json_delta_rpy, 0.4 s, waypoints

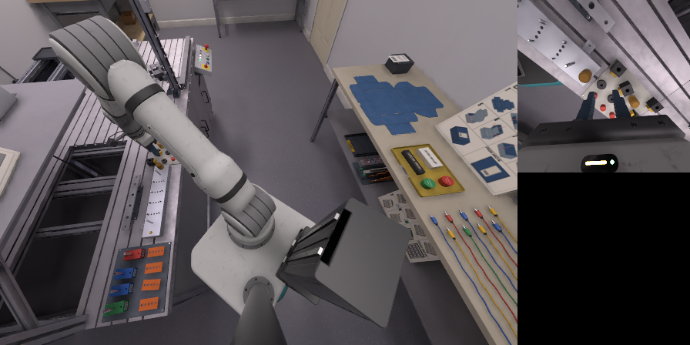R 620 -12 94, 0 0 -100, 100 2 0, 32. Base. Camera -39 96 734, 28 -40 -87, -82 -57 0

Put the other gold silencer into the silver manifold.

{"arm": {"position": {"x": 28.0, "y": -22.0, "z": -8.9}, "rotation": {"roll": -0.3, "pitch": -0.1, "yaw": 46.8}}, "base": {"forward": 0.2, "left": -0.1, "turn_left": 0.0}}
